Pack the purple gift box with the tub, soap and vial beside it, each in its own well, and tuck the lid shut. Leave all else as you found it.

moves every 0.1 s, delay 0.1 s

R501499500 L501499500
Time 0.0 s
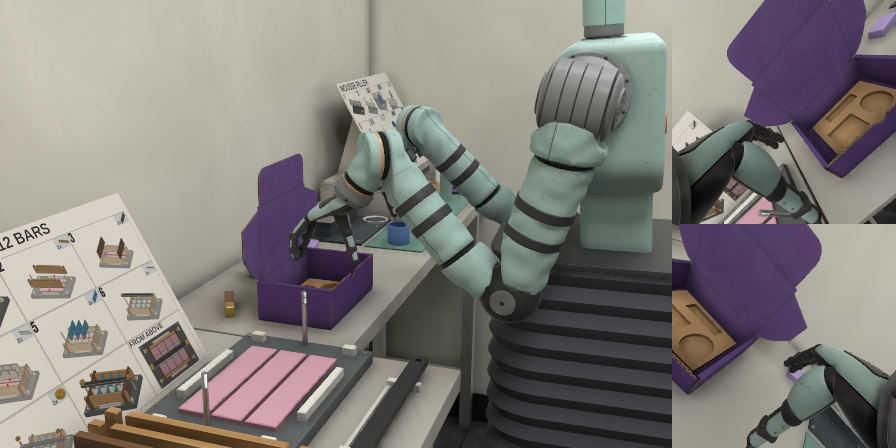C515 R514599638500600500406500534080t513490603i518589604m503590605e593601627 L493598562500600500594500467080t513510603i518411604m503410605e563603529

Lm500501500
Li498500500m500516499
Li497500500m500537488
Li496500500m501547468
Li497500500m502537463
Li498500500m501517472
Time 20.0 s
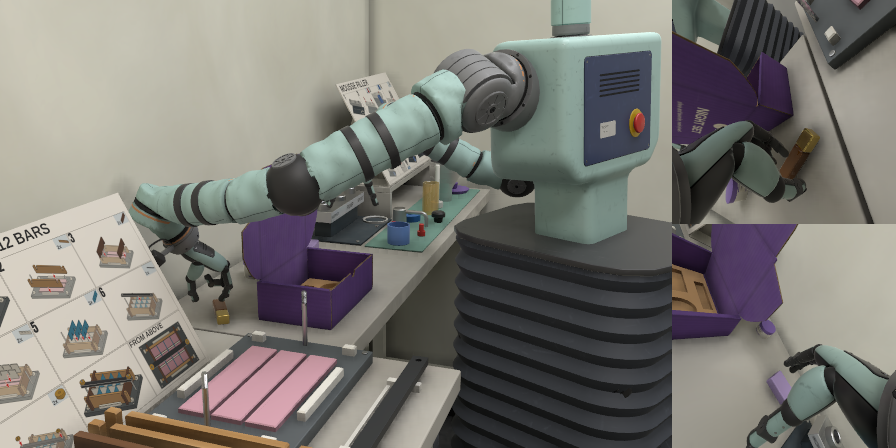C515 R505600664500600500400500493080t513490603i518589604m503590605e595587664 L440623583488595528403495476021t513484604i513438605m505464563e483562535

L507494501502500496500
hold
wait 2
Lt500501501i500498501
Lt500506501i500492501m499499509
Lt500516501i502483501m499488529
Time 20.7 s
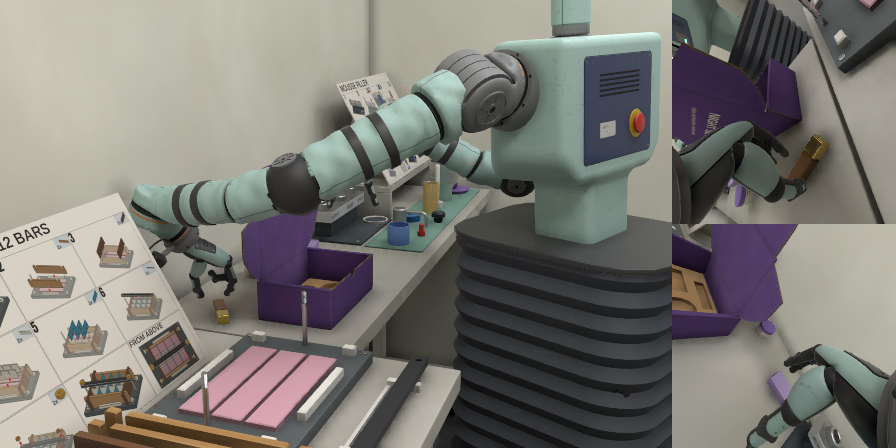C515 R505600664500600500400500493080t513490603i518589604m503590605e595587664 L441622584492595529403499476023t513486605i513435606m505464564e483561535

Lt500522499i504479499m498463540
Lt500521498i502482498m499451532
Li503489498m499463515
Lm500479501
Lm500490500
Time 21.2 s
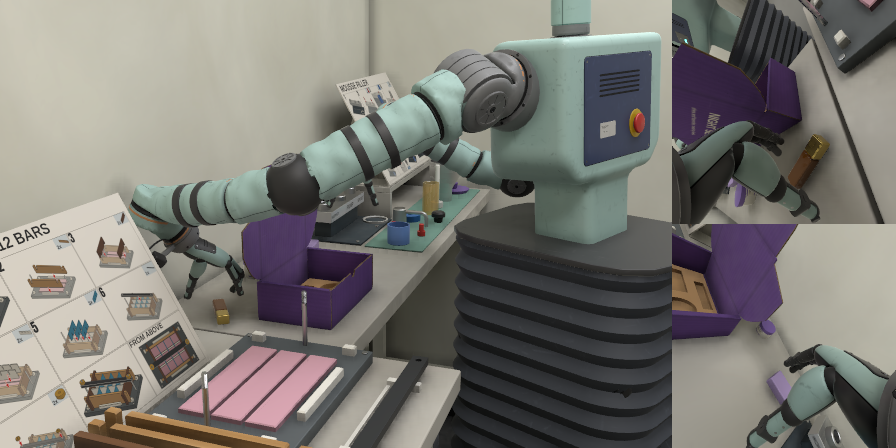C515 R505600664500600500400500493080t513490603i518589604m503590605e595587664 L441622584492595529403499476080t513509604i517411604m503418606e483561535

hold
hold
Lm500499500
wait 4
L502499499499500499500t500494501i500504501m500501500
L503499498498500499500t500489501i500510501m500507500
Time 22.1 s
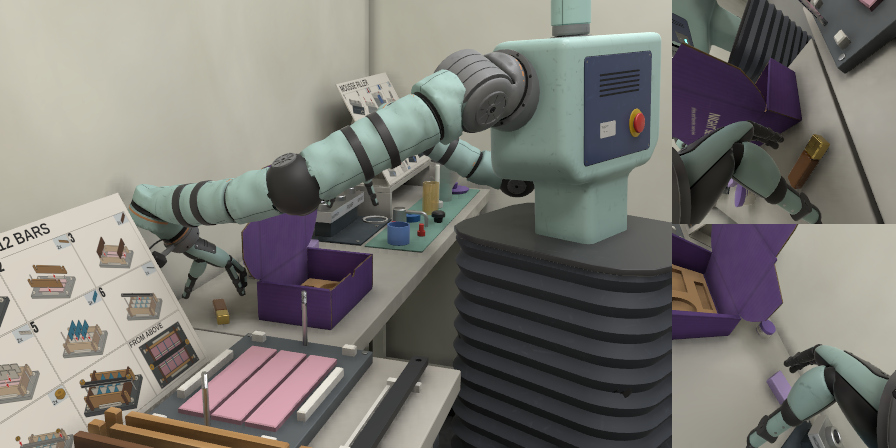C515 R505600664500600500400500493080t513490603i518589604m503590605e595587664 L442622583493595529403500476080t513509604i518412604m503411605e483561535

L504499497497499499500t500485501i500514501m500512500
L505500496496499499500t500487500i500512500m500511500
L505500496495500499500t500488500i500511500m500511500
L505500496494500499500t500494500i500511500m500512500
L506500495493499498500t500493500i500505500m500512500
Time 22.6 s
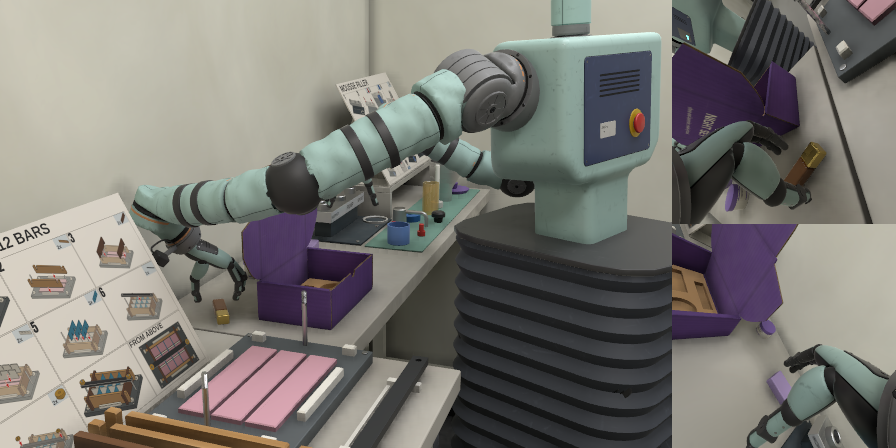C515 R505600664500600500400500493080t513490603i518589604m503590605e595587664 L443623581494598521403499475049t513491604i518431605m503427606e483561535

L506501494493499498500i500505500m500505500
L506503494493500498500t500499500i500501500
L506505494494500498500t500496500i500505500m500501500
L505508497496499499500t500499500i500501500m500503500
L503509499t500496500i500503500
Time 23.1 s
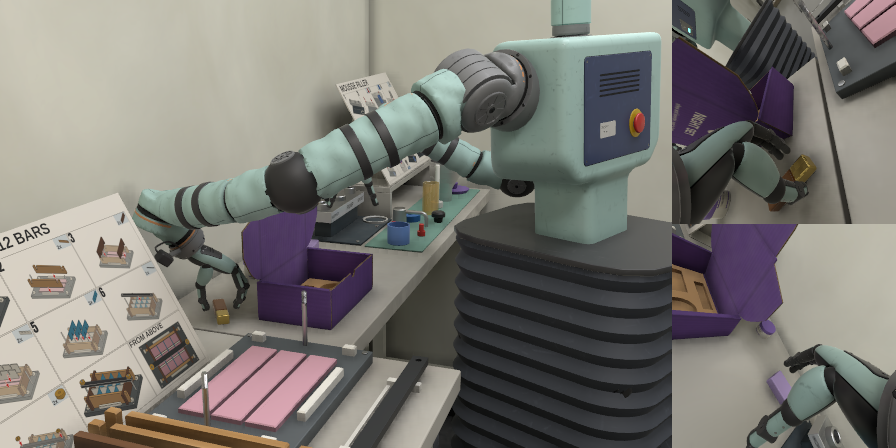C515 R505600664500600500400500493080t513490603i518589604m503590605e595587664 L446627578498600509403500474038t513486605i518436605m503434606e483561536

L502507500t499500500i500499500
L502506500t500501500
L502504500t500501500
L501502500
L501500500
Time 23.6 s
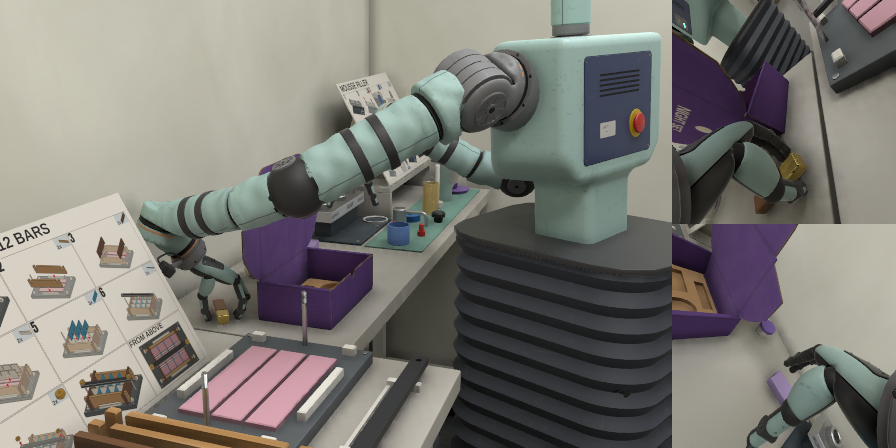C515 R505600664500600500400500493080t513490603i518589604m503590605e595587664 L446631578498600509403500474038t513486605i518435605m503436606e483563538

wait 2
Lt500495500i500505500m500506500
hold
Lt500495500i500505500m500506500
Lt500496500i500506500m500506500
Lt500496500i500506500m500506500
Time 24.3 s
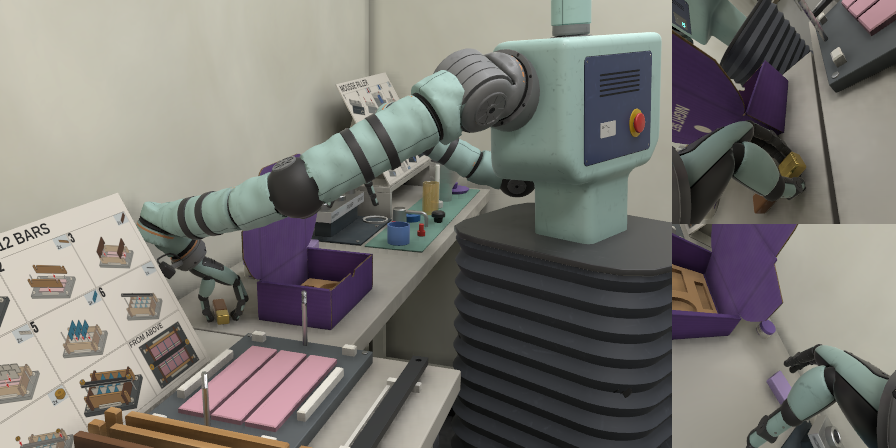C515 R505600664500600500400500493080t513490603i518589604m503590605e595587664 L446631578498600509403500474028t513481605i518440606m503442606e483563538

Lt500496500i500506500m500506500
Lt500495500i500506500m500506500
Lt500500499i500506500m500501500
Li500507500m500500499
Lt500495499i500504499m500504499
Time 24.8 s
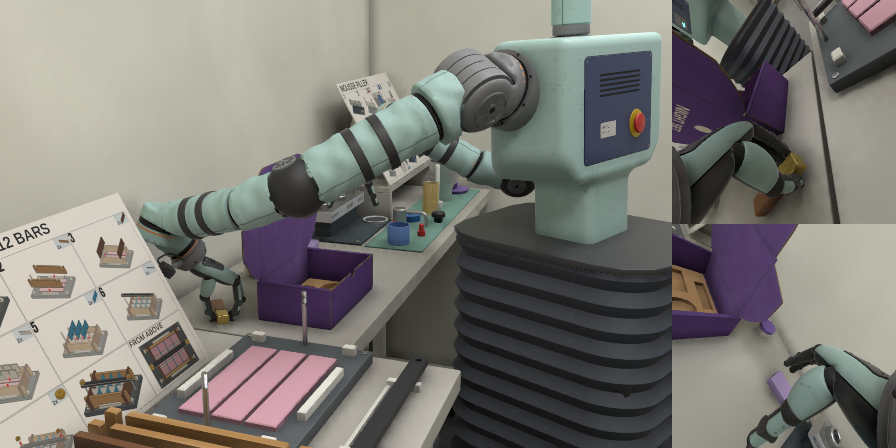C515 R505600664500600500400500493080t513490603i518589604m503590605e595587664 L446631578498600509403500474020t513480604i518447606m503447606e483563538

Lt501486497i500507497m500507498
Lt502478494i499511495m500508497
Lt502477493i499512495m500508497
Lm501508496
L502492500500499500500
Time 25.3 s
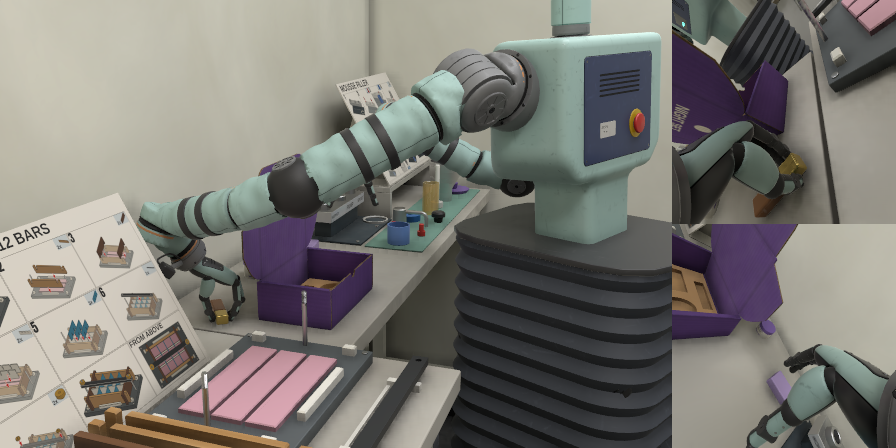C515 R505600664500600500400500493080t513490603i518589604m503590605e595587664 L446631578498600509403500474016t513478604i517449605m503449606e483563538

L502482502500496500500
L501470504501490501500
L501459505503482502500
L501456503504478502500
L499460497504477501500
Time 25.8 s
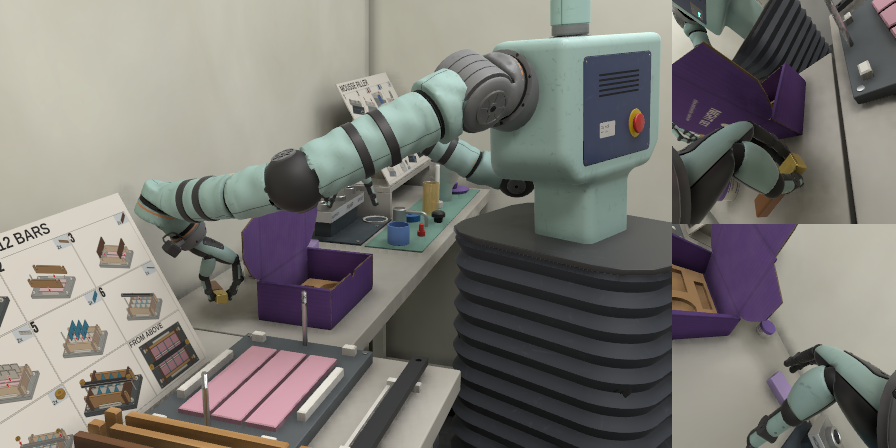C515 R505600664500600500400500493080t513490603i518589604m503590605e595587664 L445616580493599510411498455016t513478605i517449605m504448605e484556525

L497466487505477501500e509477465
L496470477507476501500
L498474466508475500500
L503480457510475499500e531488455
L513486455512478499500e543505454
